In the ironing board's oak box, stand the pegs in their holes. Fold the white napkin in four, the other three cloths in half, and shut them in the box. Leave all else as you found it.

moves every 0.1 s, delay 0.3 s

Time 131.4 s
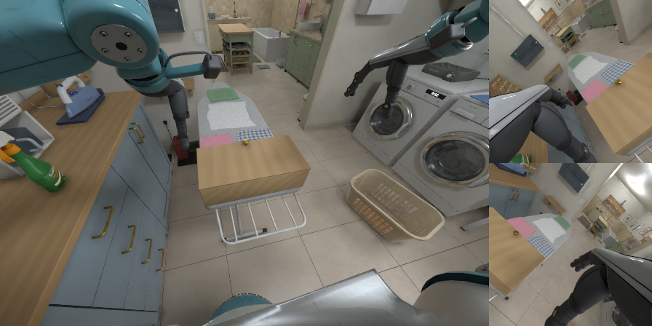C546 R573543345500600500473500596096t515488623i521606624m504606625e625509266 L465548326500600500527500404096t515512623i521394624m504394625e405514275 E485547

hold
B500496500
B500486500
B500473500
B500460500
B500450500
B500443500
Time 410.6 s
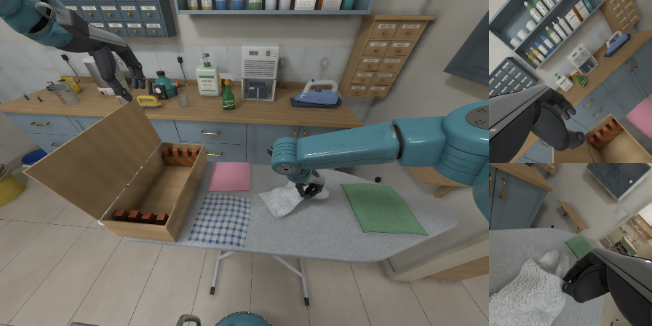C542 R548606330500600500597500522000t516543622i521556625m505550622e582530294 L435529346502598520491520402036t515479624i521428626m504428625e380528280 E506543

Rt503521491i499482493m500498499
hold
R500498500
R500496501t502521490i496482492
R500492502m500497499
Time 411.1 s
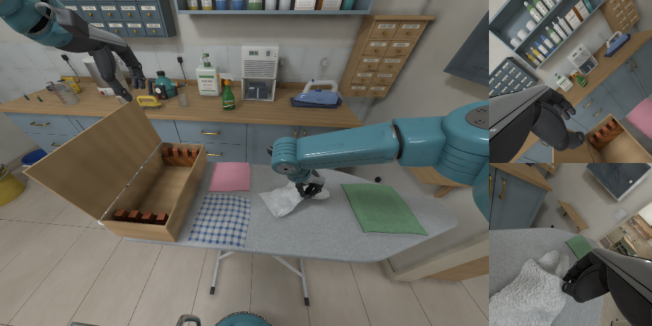C542 R548606330500600500597500522000t516544623i523556626m505549622e582530294 L435529346502598520491520402036t515479624i521428626m504428625e380528280 E506543

R499487503
R499483503i500481492
R499481503
R500481503
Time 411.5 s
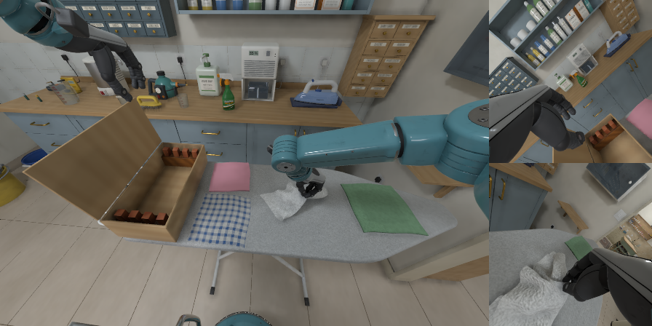C542 R548604330500600500597500522000t513545622i519557626m504550623e582528294 L435529346502598520491520402036t515479624i521428626m504428625e380528280 E506543

R500481504e499487498
R499480504
R499481503
R499481503e500488498
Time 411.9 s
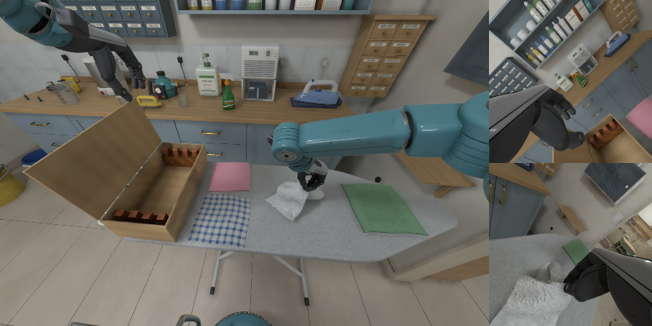C542 R548597331500600500597500522000t512545622i517557626m504550623e582525294 L435529346502598520491520402036t515479624i521428626m504428625e380528280 E506543

R500481503e497482496
R499480503e497480495
R499480502e497484496
R499480502
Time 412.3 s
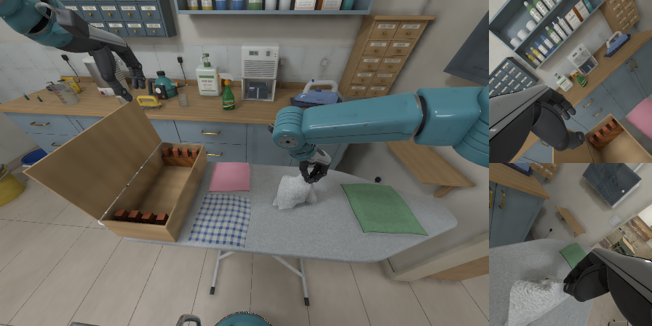C542 R547589333500600500597500522000t512545622i517557626m504550623e582520293 L435529346502598520491520402036t515479624i521428626m504428625e380528280 E506543

R499481502e497487496
R499482502e497483494
R500482502e496483494
R500484502e499488495
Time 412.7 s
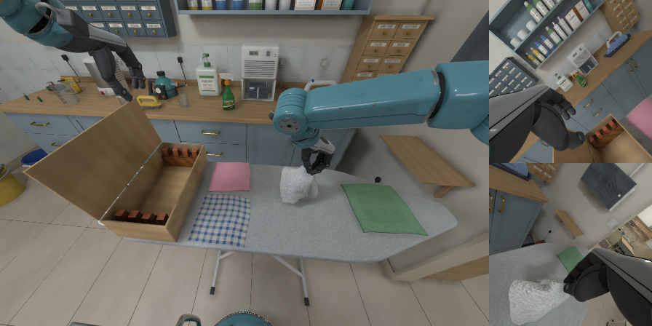C542 R547579334500600500597500522000t512545622i517557626m504550623e580511291 L435529346502598520491520402036t515479624i521428626m504428625e380528280 E506543

R500489501e499495498
R500494501e499497499
hold
hold
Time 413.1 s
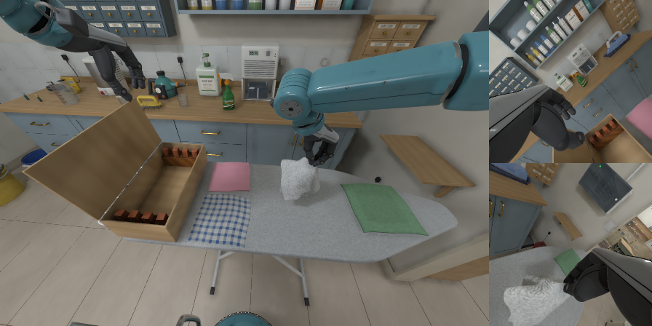C542 R547572335500600500597500522000t512545622i517557626m504550623e579506289 L435529346502598520491520402036t515479624i521428626m504428625e380528280 E506543

hold
R500500500
hold
hold
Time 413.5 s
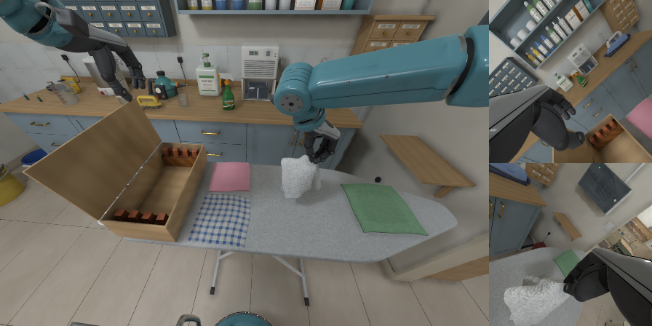C542 R547571335500600500597500522000t512545622i517557626m504550623e579506289 L435529346502598520491520402036t515479624i521428626m504428625e380528280 E506543

hold
hold
hold
hold
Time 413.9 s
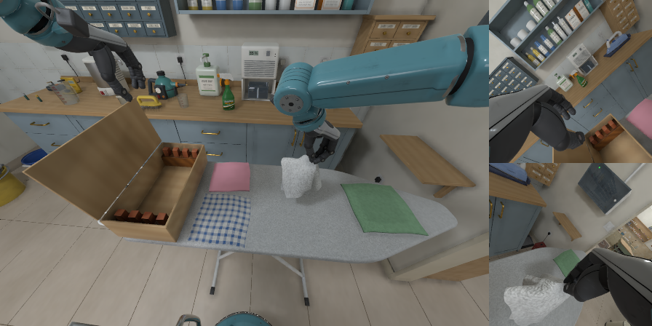C542 R547571335500600500597500522000t512545622i517557626m504550623e579506289 L435529346502598520491520402036t515479624i521428626m504428625e380528280 E506543

hold
hold
hold
hold
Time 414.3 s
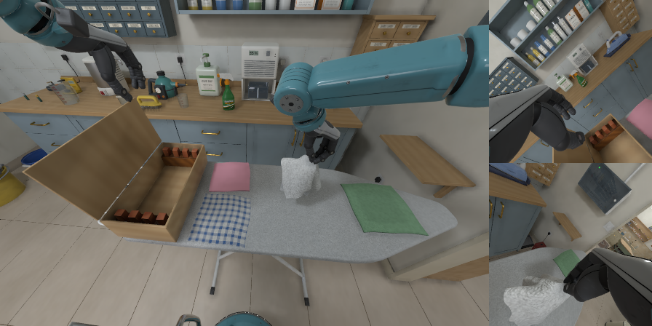C542 R547571335500600500597500522000t512545622i517557626m504550623e579506289 L435529346502598520491520402036t515479624i521428626m504428625e380528280 E506543

hold
hold
hold
hold
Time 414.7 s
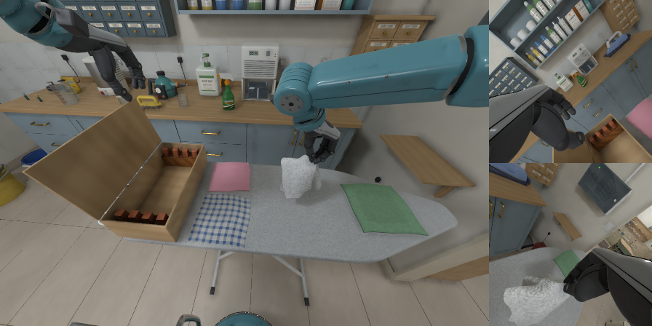C542 R547571335500600500597500522000t512545622i517557626m504550623e579506289 L435529346502598520491520402036t515479624i521428626m504428625e380528280 E506543

R499498501500499501500
R497497503501498501500
R495494506501495501500
R493492509501493501500
R493490510501492501500
R492490510501492502500
R492489510502492502500
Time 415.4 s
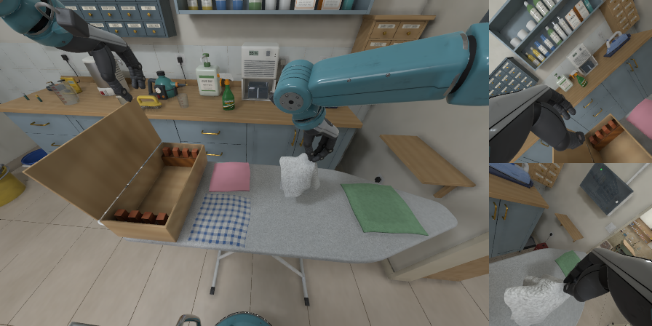C542 R546570336499600500597501526000t512545622i517557626m504550623e579505288 L435529346502598520491520402036t515479624i521428626m504428625e380528280 E506543

R492489510502492502500
R492490510501492502500
R492490511501492501500
R492490511502492501500
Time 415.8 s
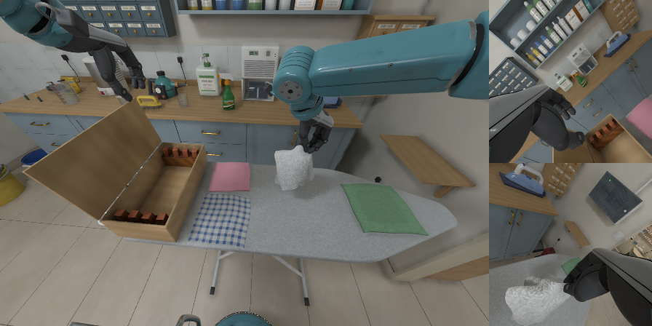C542 R542566341497600502593502537000t512545622i517557626m504550623e578504288 L435529346502598520491520402036t515479624i521428626m504428625e380528280 E506543

R492490510502492502500
R492490510501492502500
R493490511501492502500
R492490511502492502500
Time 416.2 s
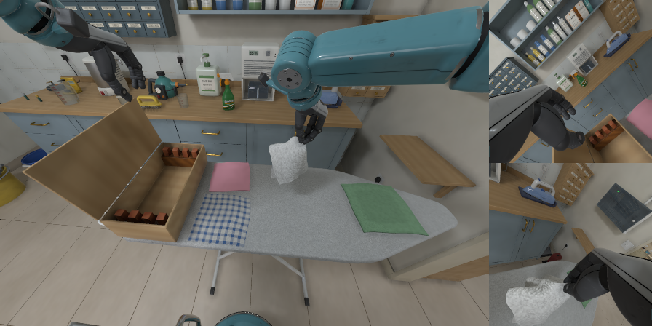C542 R539561345495600503588503548000t512545622i517557626m504550623e577503288 L435529346502598520491520402036t515479624i521428626m504428625e380528280 E506543

R492490510502492502500
R492489510501492502500
R493490510501492502500
R492490510502492501500
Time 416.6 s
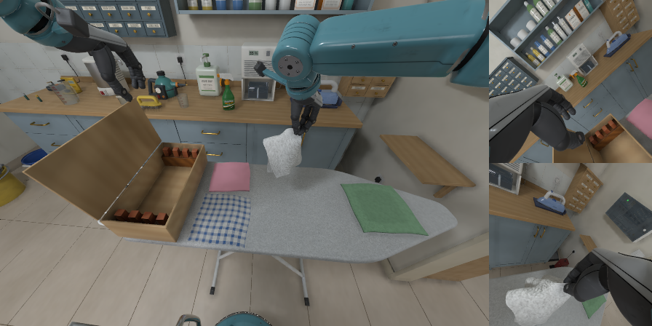C542 R535557350491599505581505559000t512545622i517557626m504550623e576503288 L435529346502598520491520402036t515479624i521428626m504428625e380528280 E506543

R493491509502492501500
R494493507501494501500
R497496505500496501500e496497500
hold
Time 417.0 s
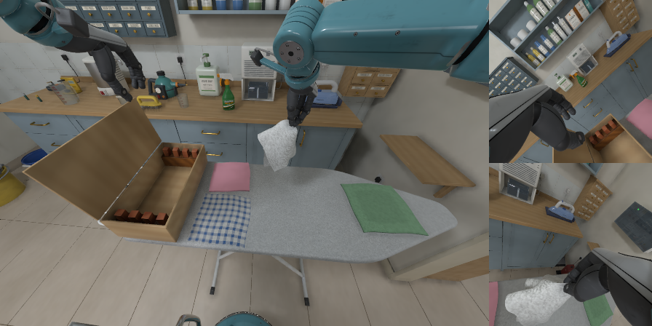C542 R531552354488599505573505568000t512545622i517557626m504550623e575502288 L435529346502598520491520402036t515479624i521428626m504428625e380528280 E506543

hold
hold
hold
hold
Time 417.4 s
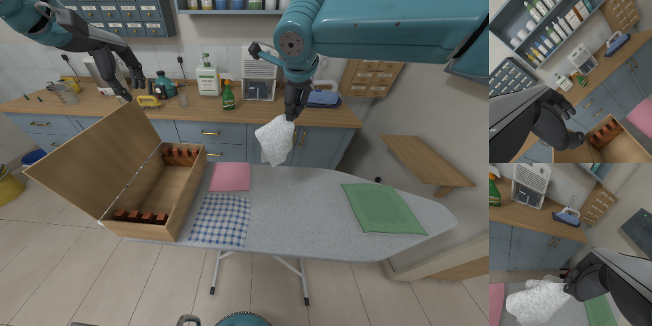C542 R530551356487599505569506572000t512545622i517557626m504550623e574502288 L435529346502598520491520402036t515479624i521428626m504428625e380528280 E506543

hold
hold
hold
hold
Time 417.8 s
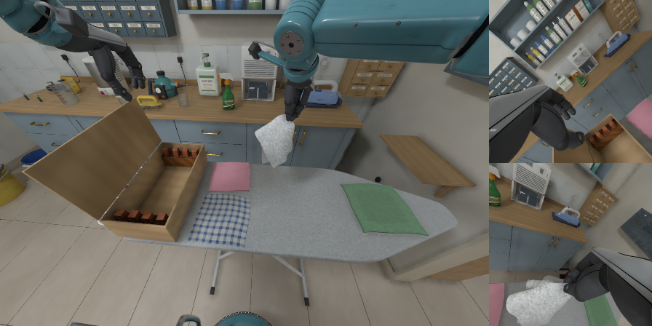C542 R530551356487599505570506572000t512545622i517557626m504550623e575502288 L435529346502598520491520402036t515479624i521428626m504428625e380528280 E506543

B501503503
B502513511
B504526522
B505540532
B506550540
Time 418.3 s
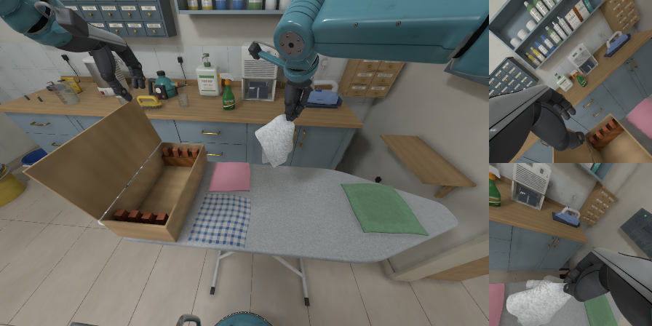C542 R530551356487599505570506572000t512545622i517557626m504550623e574502288 L435529346502598520491520402036t515479624i521428626m504428625e380528280 E506543

B507556546
B507559548
B507558548
B506554544
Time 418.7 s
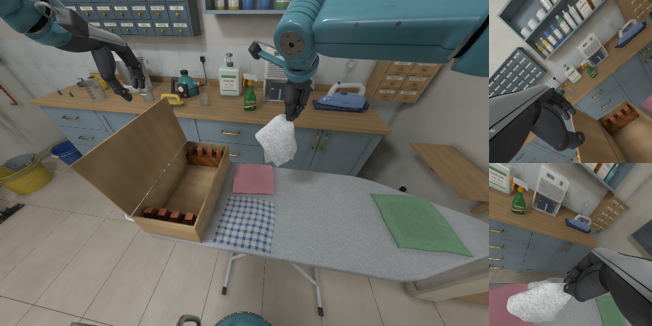C542 R530551356487599505569506572000t512545622i517557626m504550623e574502287 L435529346502598520492520402036t515479624i521428626m504428625e380528280 E506543

B505546538
R502499499 B504535529
B503521518
B502508507
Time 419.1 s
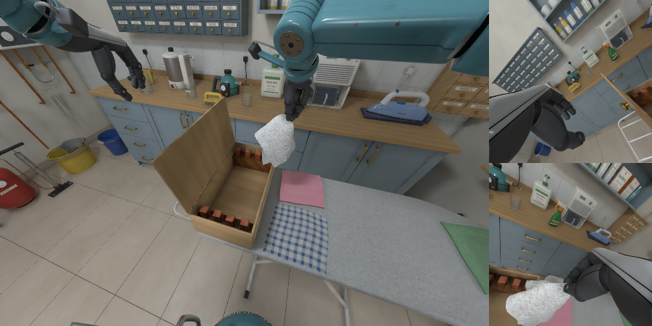C543 R530551356487599504570506572000t512545622i517557626m504550623e575501287 L435529346503598520492520402036t515479624i521428626m504428625e381528280 E506543

hold
hold
hold
hold
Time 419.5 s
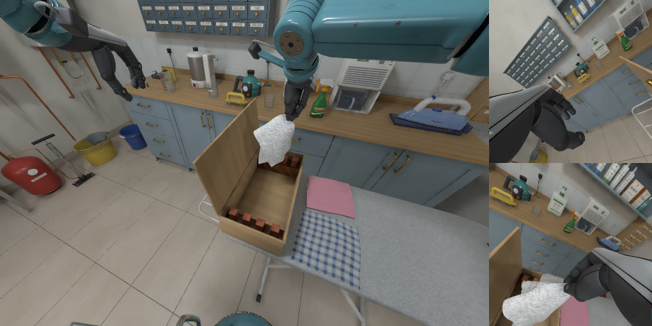C542 R530550356487599505570506572000t512545622i517557626m504550623e575501287 L435529346503598520491520402036t515479624i521428626m504428625e381528280 E506543

hold
hold
hold
hold
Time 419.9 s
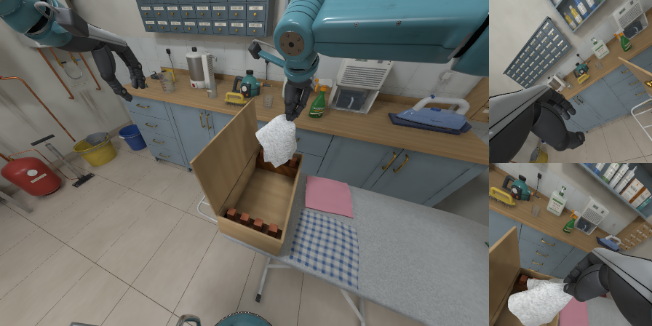C542 R530550356487599505569506572000t512545622i517557626m504550623e575501288 L435529346502598520491520402036t515479624i521428626m504428625e381528280 E506543

hold
hold
hold
hold
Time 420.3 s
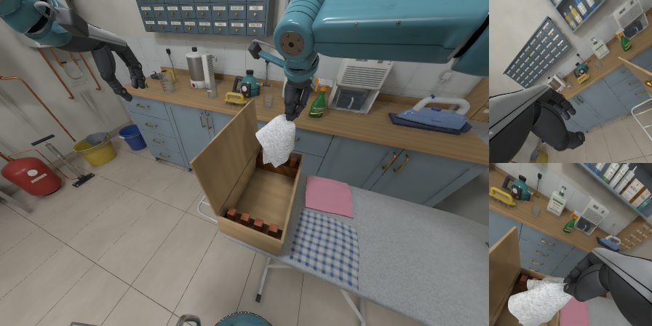C542 R530550356487599505569506572000t512545622i517557626m504550623e575501288 L435529346502598520491520402036t515479624i521428626m504428625e380528280 E506543

hold
hold
hold
hold
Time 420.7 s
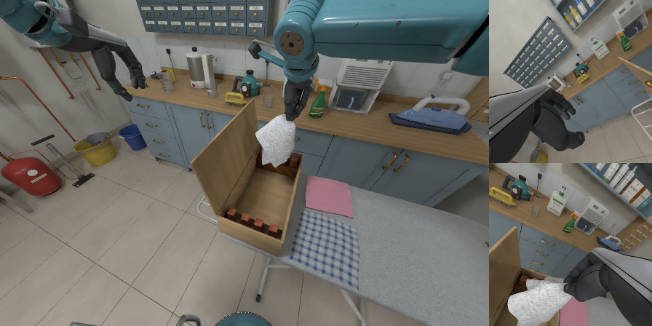C542 R530550356487599505569506572000t512545622i517557626m504550623e575501288 L435529346502598520491520402036t515479624i521428626m504428625e380528280 E506543

hold
hold
hold
hold
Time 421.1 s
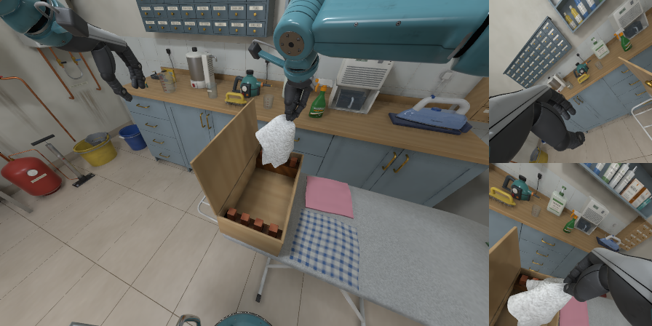C542 R530550356487599505569506572000t512545622i517557626m504550623e575501288 L435529346502598520491520402036t515479624i521428626m504428625e380528280 E506543

hold
hold
hold
hold
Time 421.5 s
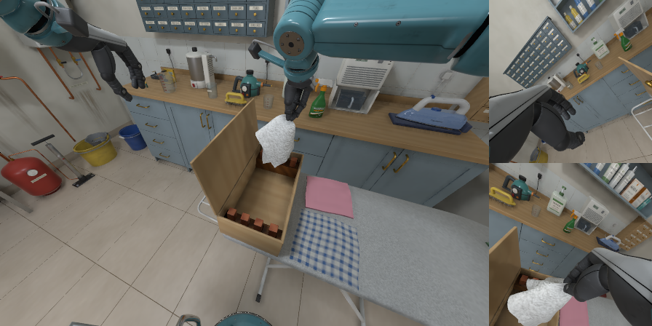C542 R530550356487599505569506572000t512545622i517557626m504550623e575501288 L435529346502598520491520402036t515479624i521428626m504428625e380528280 E506543

hold
hold
R501502501
R501505502501500499500
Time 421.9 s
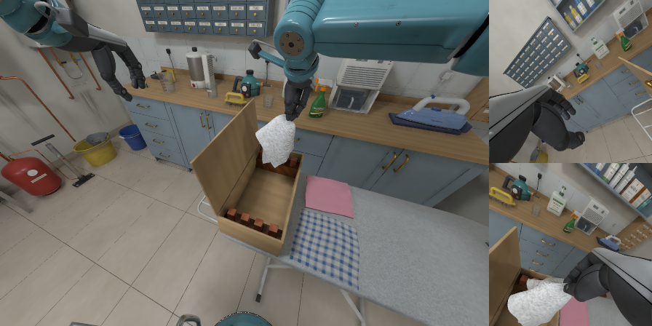C542 R530550356487599505569506572000t512545622i517557626m504550623e575501288 L435529346502598520491520402036t515479624i521428626m504428625e380528280 E506543

R502510505503500499500
R502513506504501498500
R504516507504501498500
R504517508505501498500
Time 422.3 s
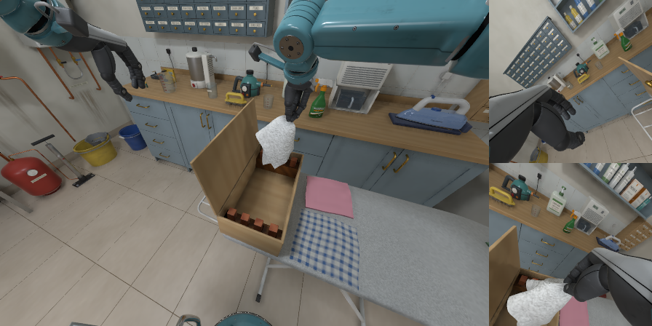C542 R530552357488599506570504572000t512545622i517557626m504550623e575502288 L435529346502598520491520402036t515479624i521428626m504428625e380528280 E506543

R504517508505500498500
R503516507504500497500
R503517506504501498500
R502517506504501498500
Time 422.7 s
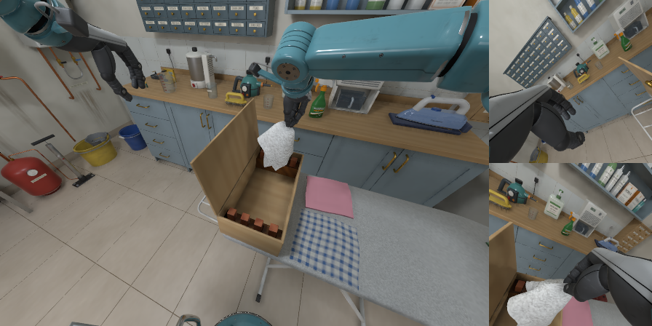C542 R532559361491599513570497571000t512545622i517557626m504550623e575506289 L435529346502598520491520402036t515479624i521428626m504428625e380528280 E506543

R502517505503500499500e498504502
R501518504503500499500e498506503
R502517503e499507503
R501518503502500499500
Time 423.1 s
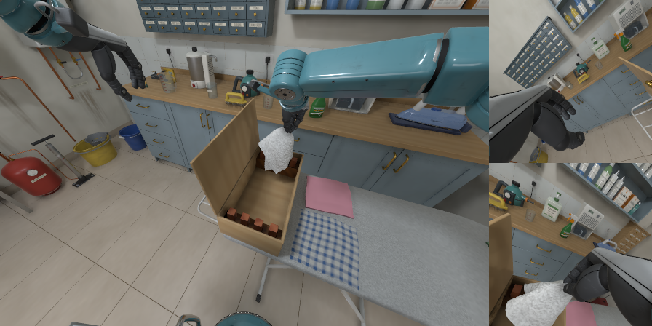C542 R533566363494598518571492570000t512545622i517557626m504550623e575508291 L435529346502598520491520402036t515479624i521428626m504428625e380528280 E506543

R501518502502500499500
R500518501502500499500
R500517498
R499517495
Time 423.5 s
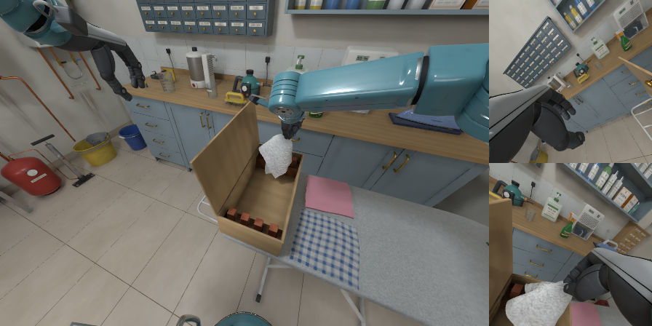C542 R534573365495598521571488570000t512545622i517557626m504550623e574511292 L435529346502598520491520402036t515479624i521428626m504428625e380528280 E506543

R498517493
R496517490499500501500
R496516489498500501500e505513503
R496515488e506514502
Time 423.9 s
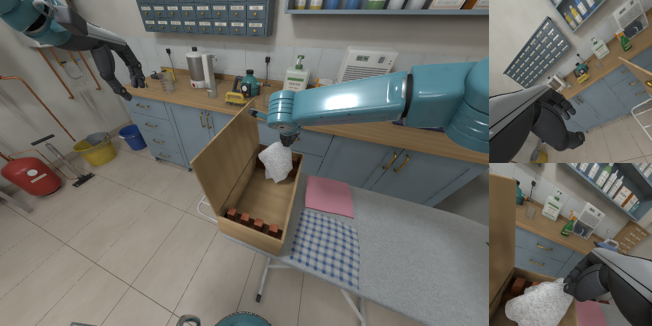C542 R534580363496597523571487569000t512545622i517557626m504550623e574514293 L435529346502598520491520402036t515479624i521428626m504428625e380528280 E506543

R496514487498500501500e503510502
R495513486497499501500e501505501
R495512486497499501500e500503501
R495511485497499501500
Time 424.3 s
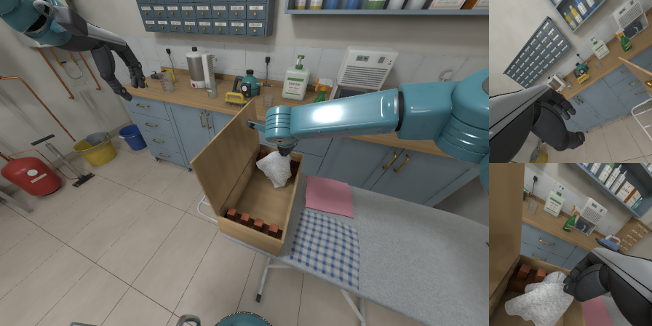C542 R531588358494598520571490570000t512545622i517557626m504550623e575520294 L435529346502598520491520402036t515479624i521428626m504428625e380528280 E506543

R495512485497499501500
R495511485497499501500
R494511484497499501500
R494511484497499501500
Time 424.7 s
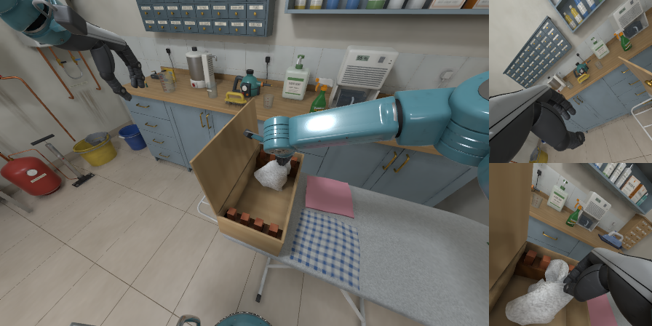C542 R529593351493598516570494571000t512545622i517557626m504550623e576521294 L435528346502598520491520402036t515479624i521428626m504428625e380528280 E506543

R494512485497499501500
R495512485497499501500
R495511485497499501500
R495511484497499501500
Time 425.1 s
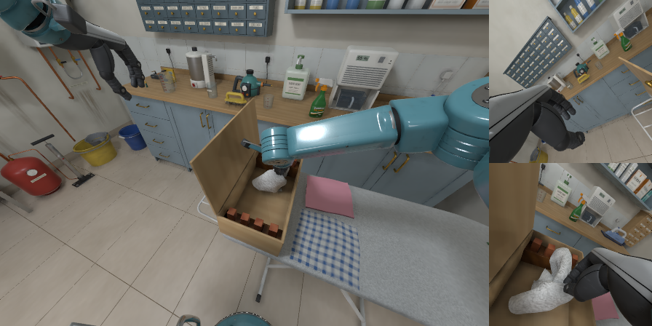C542 R527598344491599512569498572000t512545622i517557626m504550623e576523295 L435528346502598520491520402036t515479624i521428626m504428625e381528280 E506543

R494511484497499501500e497503501
R494511485497499501500e496502501
R494511485497499501500
R495512485496499501500
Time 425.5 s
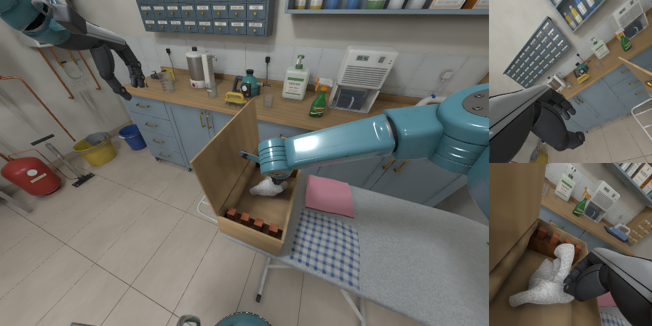C542 R525603338490599508568501573000t512545622i517557626m504550623e576525295 L435529346502598520491520402036t515479624i521428626m504428625e380528280 E506543

R495511485496498502500
R495510484496498502500
R495510485495498502500
R495510485495498502500
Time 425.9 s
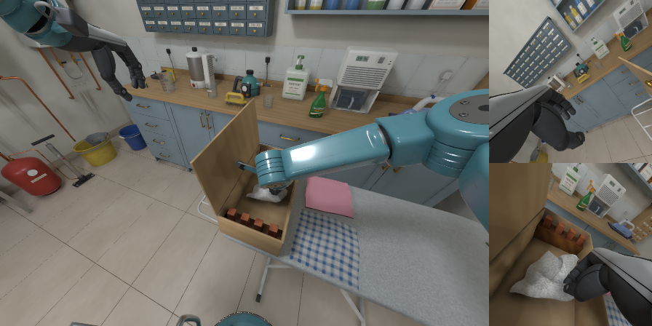C542 R522608331488599502566507574000t512545622i517557626m504550623e576528296 L435529346502598520491520402036t515479624i521428626m504428625e380528280 E506543

R495510485495498502500
R495510485496498502500
R495510486496499501500
R496509488496499501500e503515500
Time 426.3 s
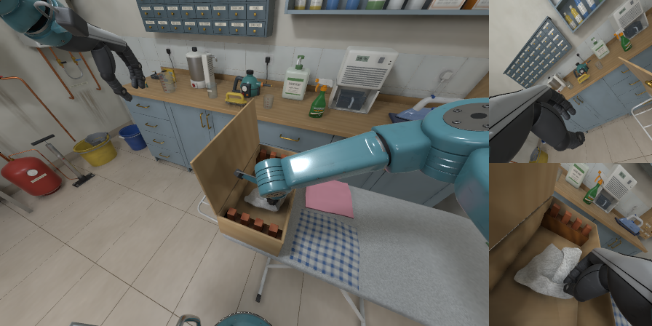C542 R520612324485599495564513576000t512545622i517557626m504550623e576531296 L435529346502598520491520402036t515479624i521428626m504428625e380528280 E506543

R496508490496499501500e503515500
R498508491497499501500
R498507492497499501500
R498506493497500502500
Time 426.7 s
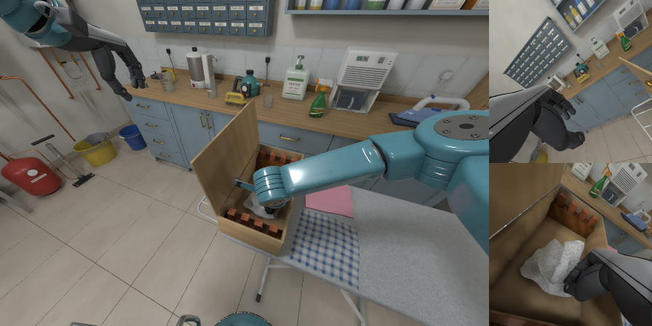C542 R518616319483598489563519576000t512545622i517557626m504550623e577536296 L435529346502598520491520402036t515479624i521428626m504428625e380528280 E506543

R498505494
R499503496498500501500
R499502498
hold
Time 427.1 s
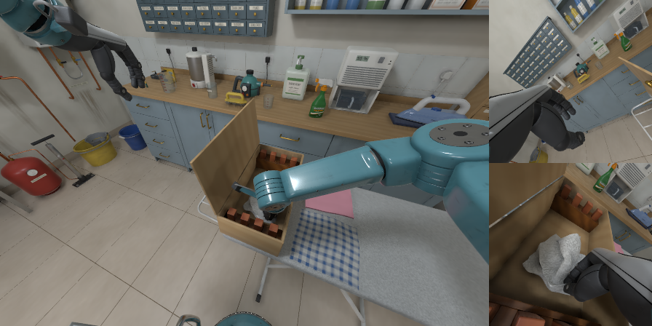C542 R517618316481597486562523575000t512545622i517557626m504550623e577538296 L435529346502598520491520402036t515479624i521428626m504428625e380528280 E506543

hold
hold
hold
hold
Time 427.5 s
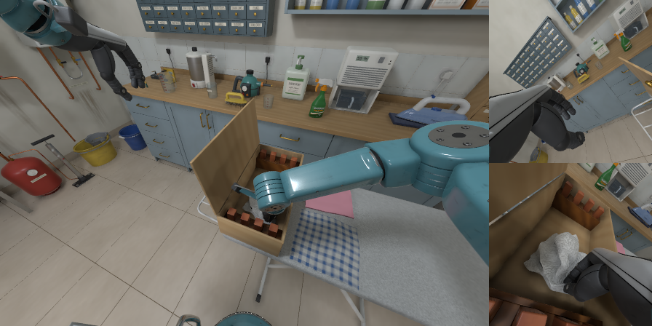C542 R517618315481597485562524575000t512545622i517557626m504550623e577538296 L435529346502598520491520402036t515479624i521428626m504428625e380528280 E506543

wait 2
R501499501501500499500
R501497503
R502493506502500499500
R502489508503500499500
R503486510503500499500
R503485510503500499500
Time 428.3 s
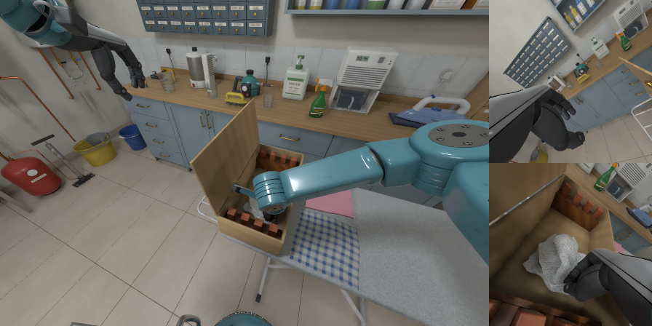C542 R517618316482597485562523575000t512545622i517557626m504550623e577538296 L435529346502598520491520402036t515479624i521428626m504428625e380528280 E506543

R504482511504500499500
R504479512504499499500
R504475513504498499500e504481497
R504472513504498498500
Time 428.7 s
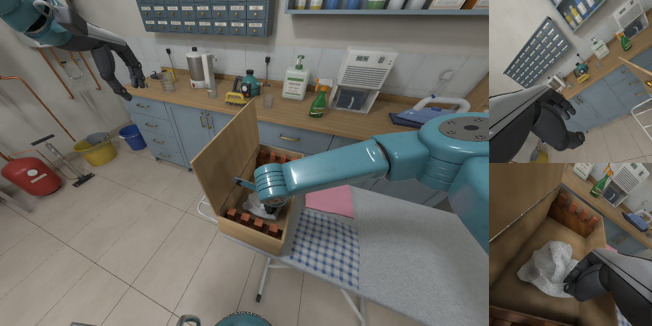C542 R519612320484598490562518576000t512545622i517557626m504550623e578533296 L435529346502598520491520402036t515479624i521428626m504428625e380528280 E506543

R504470513504498498500
R504470513504497499500
R505470514505497499500
R504470514505497499500
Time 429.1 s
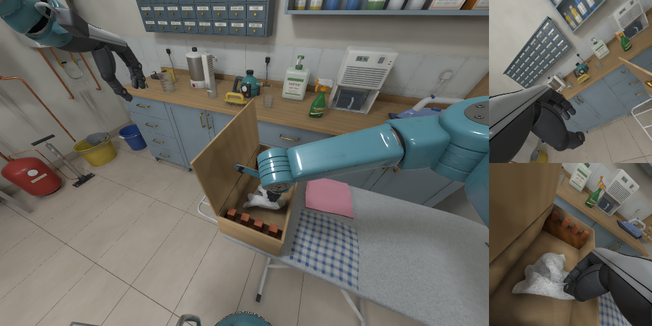C542 R520601326486599496561512579000t512545622i517557626m504550623e580526295 L435529346502598520491520402036t515479624i521428626m504428625e380528280 E506543

R504470512504497498500
R503470511503496498500e504482494
R503470509502495499500e504481493
R502471506501494499500
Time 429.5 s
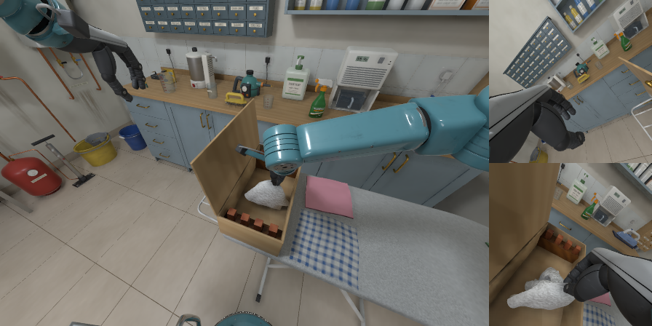C542 R522588332488599502557506582000t512545622i517557626m504550623e582520292 L435529346502598520491520402036t515479624i521428626m504428625e380528280 E506543

R502471504501494499500
R502471503501494499500
R502471503501493499500
R501471503500493499500
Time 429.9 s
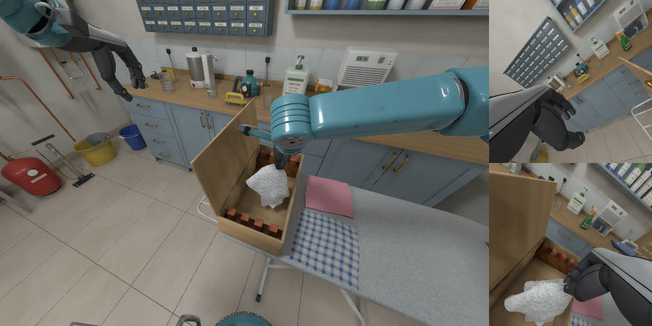C542 R523576335489599504551502586000t512545622i517557626m504550623e585512289 L435529346502598520491520402036t515479624i521428626m504428625e380528280 E506543

R501471503500493499500
R501472503500493499500e504487492
R501473503501493499500e503487492
R502474503501494499500
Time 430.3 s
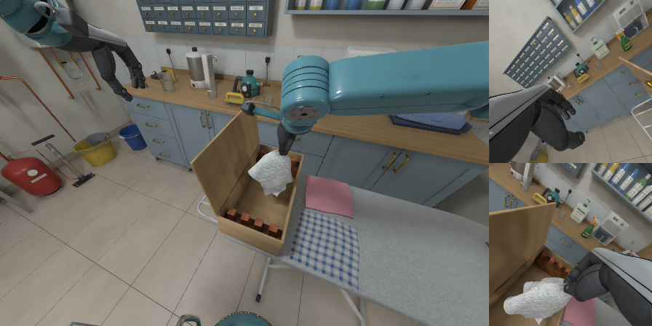C542 R524565336490599504543501590000t512545622i517557626m504550623e587509287 L435529346502598520491520402036t515479624i521428626m504428625e380528280 E506543

R501480502500495499500
R501487501500497500500
R500494501500498500500
hold
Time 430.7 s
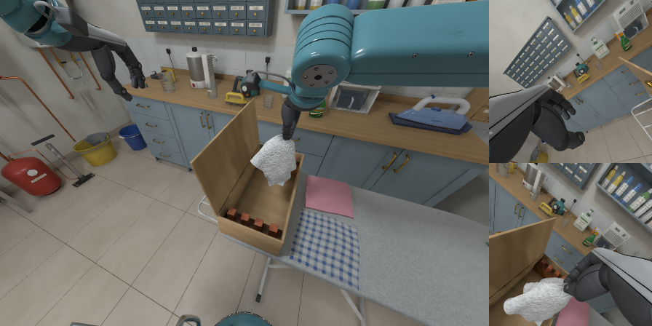C542 R525552338492600504534500594000t512545622i517557626m504549623e588503284 L435529346502598520491520402036t515479624i521428626m504428625e380528280 E506543

hold
hold
hold
hold
